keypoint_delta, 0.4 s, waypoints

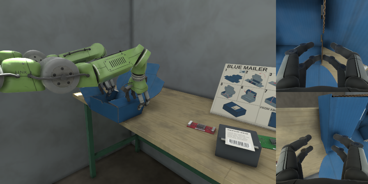R -3 275 762, -3 91 41, -68 -33 66, 58, tips 18 -36 146, 18 39 146, -18 36 146, -18 -35 147. L -183 286 968, 14 98 16, -73 -1 68, 43, tips 18 30 146, 18 -29 147, -18 -6 140, -18 7 140. Base. Camera 1165, 0 28 96, 100 -1 0

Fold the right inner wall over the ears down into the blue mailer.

R495512504508501490501502498t500499500i500501503m500500500r500500500 L499499503500500499500499499t500500500i500500500m500514492r500487493 B500500500
